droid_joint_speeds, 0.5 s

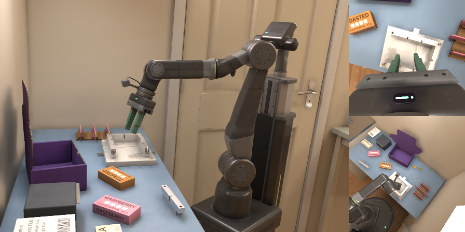R joints 36 3 90 10 67 -29, 373 -257 103, 37 -6 -93, -16 -99 0, 38. Torso joints 220. Base. Camera 1125 685 487, -69 -67 -26, -71 70 7

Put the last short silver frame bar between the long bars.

[-0.50, -0.09, 0.07, 0.21, 0.01, -0.44, 0.66, 0.000, 0.000, 0.000, 0.000]
